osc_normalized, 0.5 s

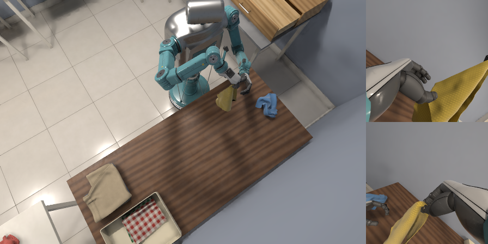R 517 -108 534, 13 23 -96, 97 18 17, 0, tips 14 43 124, 22 50 125, 6 49 126. L 507 6 329, 17 -98 13, -98 -18 -5, 36, tips 15 -21 124, 21 -73 126, 4 -72 125. Base. Camera 783 -613 1487, -24 16 -96, 55 83 0

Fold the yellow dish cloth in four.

[0.000, 0.000, 0.000, 0.000, 0.000, 0.000, 1.00, 0.000, 0.000, 0.000, 0.000, 0.000, 0.000, 0.000, 0.000, 0.000, 0.000, 0.000, 0.000, 0.000, 0.000, 0.000, 0.25, 0.000, 0.000, 0.000, 0.000, 0.000, 0.000, 0.000, 0.000, 0.000, 0.000, 0.000, 0.000]
